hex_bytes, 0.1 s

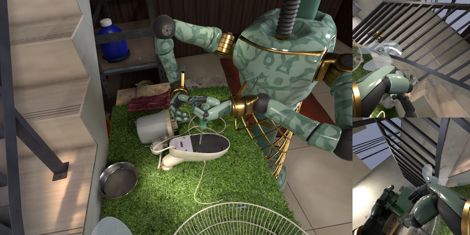R 5 435 460, 68 -17 -72, -73 0 -69, 40, tips 12 13 104, 18 65 105, 4 66 105. L -2 384 447, -84 -14 52, 54 -15 83, 0, tips 30 -57 87, 17 -32 55, 4 -32 52. Camera 740, -7 71 71, 100 10 0

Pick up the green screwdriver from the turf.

7AF7977D788E71B7147FE8008008008008008008008008007EB82D7F271C7DD81FFFF800800800800800800800800800
